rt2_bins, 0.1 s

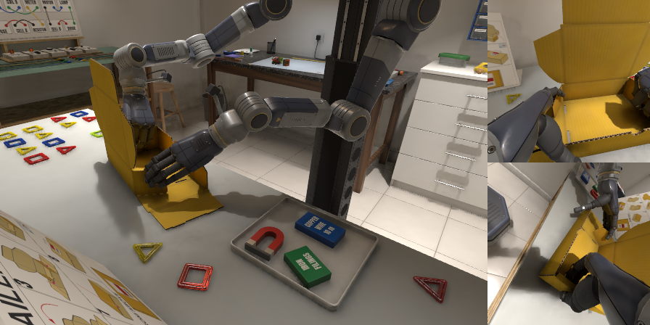R 572 -273 831, 13 -23 -96, 20 96 -21, 6, tips 14 29 124, 23 50 124, 4 50 123, -11 45 58, -22 42 51. L 598 -71 842, 6 -59 -81, -100 1 -8, 96, tips 15 30 112, 22 -122 114, 2 -126 113, -13 -125 110, -29 -119 90. Base. Camera 961 498 1209, -65 -60 -47, -69 72 3

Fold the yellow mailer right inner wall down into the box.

0 128 128 128 128 128 128 227 128 127 128 128 129 128 128 129 128 128 128 128 128 128 128 128 128 128 127 127 128 0 128 128 128 127 128 127 128 128 128 128 128 128 128 128 128 128 128 128
